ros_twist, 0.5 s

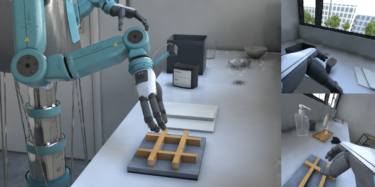R 362 -502 113, 37 -13 -92, -34 -94 0, 33, tips 15 23 124, 22 70 125, 4 72 125. L 355 235 243, 23 -74 -63, -96 -29 -1, 96, tips 15 12 123, 21 -106 124, 4 -106 125. Base. Camera 221 -1400 472, 9 95 -30, 100 -10 0

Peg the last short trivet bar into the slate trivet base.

right_twist: {linear: {x: -0.060, y: 0.046, z: 0.063}, angular: {x: 0.00, y: 0.00, z: 0.00}}
right_gripper: {position: 0.060}
right_thumb: {thumb_x: 0.000, thumb_y: -0.015, thumb_z: 0.001}
right_index: {index_x: 0.000, index_y: 0.014, index_z: 0.001}
right_middle: {middle_x: 0.000, middle_y: 0.012, middle_z: 0.000}
left_twist: {linear: {x: 0.000, y: 0.000, z: 0.000}, angular: {x: 0.00, y: 0.00, z: 0.00}}
left_gripper: {position: 0.096}
left_thumb: {thumb_x: 0.000, thumb_y: 0.000, thumb_z: 0.000}
left_index: {index_x: 0.000, index_y: 0.000, index_z: 0.000}
left_middle: {middle_x: 0.000, middle_y: 0.000, middle_z: 0.000}
cmd_vel: {linear: {x: 0.000, y: 0.000}, angular: {z: 0.000}}
